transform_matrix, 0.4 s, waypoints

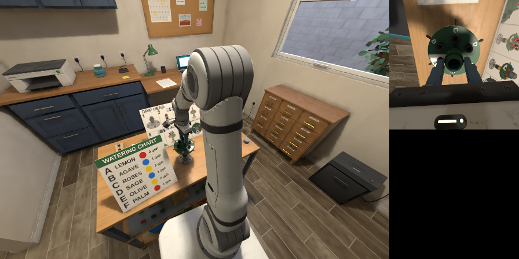R 497 -6 200, 0 0 -100, 97 25 0, 38. Base. Camera 1 120 743, 68 -27 -68, -36 -93 0
matrix: -0.254 0.967 0.001 0.497 0.967 0.254 0.000 -0.006 0.000 0.001 -1.000 0.200; gripper: 0.038
base: 0.000 0.000 0.000

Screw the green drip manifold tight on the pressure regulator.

matrix: 0.031 1.000 0.001 0.497 1.000 -0.031 0.000 -0.006 0.000 0.001 -1.000 0.200; gripper: 0.027
